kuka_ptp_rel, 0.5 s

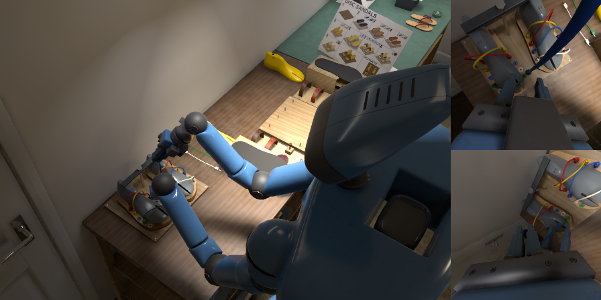R joints -15 41 98 13 -100 -108, 680 0 1103, 53 37 -76, -57 -51 -64, 11. L joints -13 27 99 13 -101 -23, 626 40 970, 37 -31 -88, -66 -75 -1, 42. Torso joints 645. Base. Camera -119 680 2285, 40 -54 -75, -80 -60 0

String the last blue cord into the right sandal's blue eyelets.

R: PTP_REL {A1 0.06, A2 -0.05, A3 0.13, A4 0.07, A5 -0.06, A6 -0.01}
R: GRIP(0.0)
L: PTP_REL {A1 -1.29, A2 0.77, A3 -1.26, A4 -1.29, A5 0.80, A6 1.86}
L: GRIP(28.2)
